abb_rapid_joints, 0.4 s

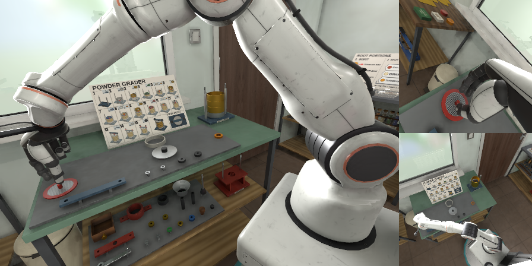R joints -34 36 83 -38 34 36, 703 395 61, 2 0 -100, 98 20 1, 28, tips 22 42 176, 34 91 178, 9 92 178, -14 57 94, -30 56 85. Torso joints 405. Base. Camera 56 403 392, 63 -64 -43, -73 -68 -6
MoveAbsJ [-34.2,35.5,82.6,-38.3,34.4,35.7], vmax, fine, tool0;
g_MoveTo 28.1;
Set_thumb [21.8,41.8,176.4];
Set_index [33.6,90.9,178.1];
Set_middle [8.8,91.5,177.8];
Set_ring [-13.8,57.1,94.0];
Set_little [-30.5,56.0,84.8];
Set_torso [404.6];
Set_base [0.0,0.0,0.0];

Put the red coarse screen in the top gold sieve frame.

MoveAbsJ [-34.4,36.0,83.1,-39.3,32.9,37.8], vmax, fine, tool0;
g_MoveTo 28.3;
Set_thumb [21.7,42.1,176.4];
Set_index [33.8,90.8,178.3];
Set_middle [8.8,91.6,177.8];
Set_ring [-13.9,56.5,93.9];
Set_little [-30.2,56.0,84.9];
Set_base [0.1,0.2,0.0];
